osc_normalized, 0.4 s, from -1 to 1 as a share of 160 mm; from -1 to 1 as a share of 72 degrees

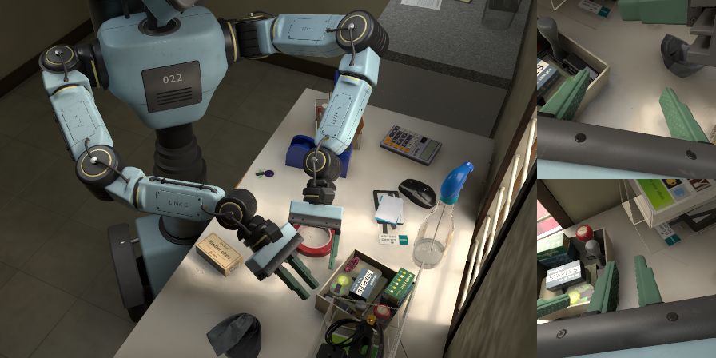R 679 123 129, 72 45 -52, 52 -85 -2, 20. L 597 165 93, 71 -41 -57, -50 -86 -1, 82. Camera 1191 -154 1004, -66 25 -71, 34 94 1

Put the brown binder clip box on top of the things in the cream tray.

[0.050, -0.195, 0.191, -0.012, 0.010, -0.019, 0.63, -0.168, -0.239, -0.006, 0.000, 0.012, 0.227, -0.49]
